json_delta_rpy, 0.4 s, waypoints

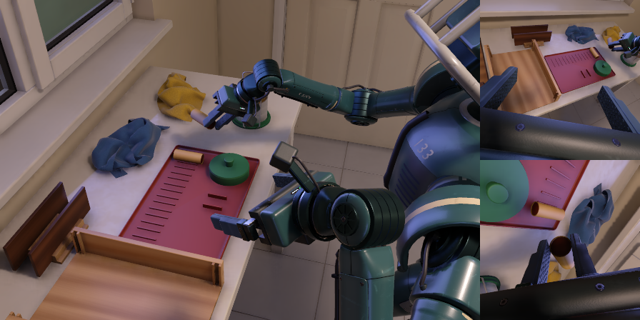R 602 -231 946, 66 6 -75, 55 65 53, 29. L 347 259 1187, 75 -44 -50, -49 -87 4, 110. Base. Camera 202 749 1669, 25 -74 -62, -95 -32 0

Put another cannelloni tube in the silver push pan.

{"right": {"position": {"x": -22.6, "y": -42.8, "z": 59.3}, "rotation": {"roll": 28.5, "pitch": 6.4, "yaw": -28.5}, "grip": 0.18}, "left": {"position": {"x": -0.1, "y": 0.0, "z": 0.1}}, "base": {"forward": 0.0, "left": -0.2, "turn_left": 0.0}}
